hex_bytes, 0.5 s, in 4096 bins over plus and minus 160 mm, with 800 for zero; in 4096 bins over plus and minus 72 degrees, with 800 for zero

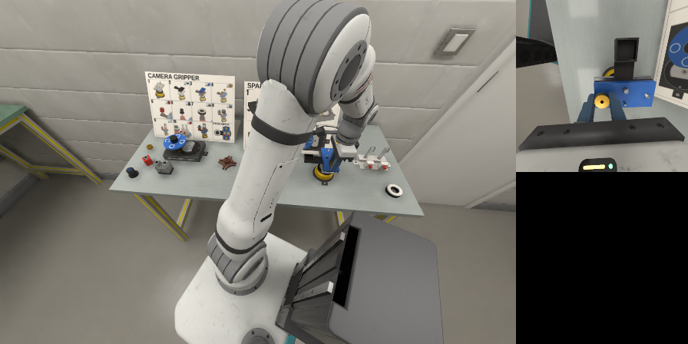R 282 512 441, 0 100 1, 4 -1 100, 25. Base. Head -62 52. Camera 632, 0 79 62, 100 0 0

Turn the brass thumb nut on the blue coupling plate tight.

7FE808806803800E43D84800800800800800
